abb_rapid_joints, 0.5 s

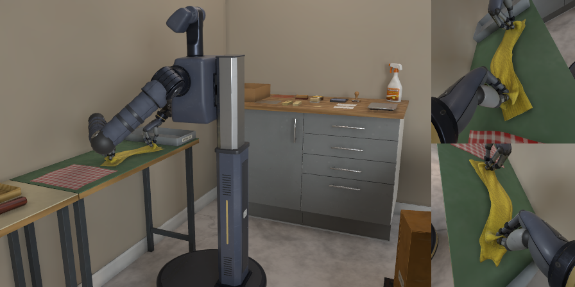R joints 10 58 -33 124 50 -54 5, 416 -211 32, 0 0 -100, 75 66 0, 0, tips 14 38 125, 23 50 126, 4 51 125, -13 47 122, -28 48 109. L joints 41 34 -56 100 66 -63 -25, 480 58 31, 0 1 -100, -27 96 1, 0, tips 13 -39 124, 19 -51 126, 4 -51 125, -12 -47 122, -27 -49 109. Torso joints 710. Base. Camera -706 1667 585, 36 -90 -25, -93 -37 -2
T_ROB_R: MoveAbsJ [9.5,58.2,-32.9,123.6,49.6,-54.5,5.0], vmax, fine, tool0;
T_ROB_R: g_MoveTo 0.0;
T_ROB_R: Set_thumb [14.0,37.9,125.1];
T_ROB_R: Set_index [23.1,49.7,125.5];
T_ROB_R: Set_middle [4.5,51.0,125.4];
T_ROB_R: Set_ring [-12.8,47.2,121.9];
T_ROB_R: Set_little [-27.9,48.5,109.3];
T_ROB_L: MoveAbsJ [40.6,33.9,-56.4,100.3,66.3,-63.2,-25.3], vmax, fine, tool0;
T_ROB_L: g_MoveTo 0.0;
T_ROB_L: Set_thumb [12.5,-38.5,124.5];
T_ROB_L: Set_index [19.1,-51.0,125.7];
T_ROB_L: Set_middle [4.4,-50.8,125.3];
T_ROB_L: Set_ring [-12.5,-46.7,122.0];
T_ROB_L: Set_little [-27.1,-48.5,109.1];
Set_torso [709.6];
Set_base [0.0,0.0,0.0];

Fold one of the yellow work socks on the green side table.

T_ROB_R: MoveAbsJ [8.5,58.3,-33.1,123.6,48.7,-53.7,5.1], vmax, fine, tool0;
T_ROB_R: Set_thumb [17.1,61.5,115.5];
T_ROB_R: Set_index [19.9,37.1,120.6];
T_ROB_R: Set_middle [4.8,45.2,122.5];
T_ROB_R: Set_ring [-12.7,47.2,121.8];
T_ROB_R: Set_little [-27.7,49.3,109.3];
T_ROB_L: MoveAbsJ [39.8,34.2,-56.6,100.6,65.9,-62.5,-25.4], vmax, fine, tool0;
T_ROB_L: Set_thumb [17.3,-60.5,116.0];
T_ROB_L: Set_index [20.2,-38.5,121.0];
T_ROB_L: Set_middle [4.7,-45.0,122.7];
T_ROB_L: Set_ring [-12.5,-46.6,122.0];
T_ROB_L: Set_little [-27.5,-49.3,109.1];
